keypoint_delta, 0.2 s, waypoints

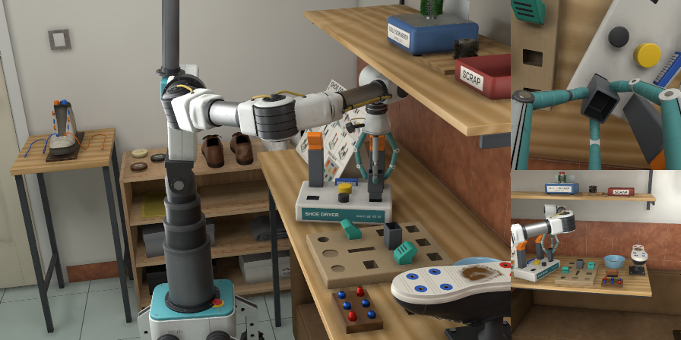R 306 751 1724, 1 100 4, 20 -4 98, 36, tips 0 -17 197, 26 13 199, -25 13 199. Base. Camera 888, -2 38 92, 100 5 0

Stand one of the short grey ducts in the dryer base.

R502506499502499516496499488t500511496i471489491m529490490 B500500500
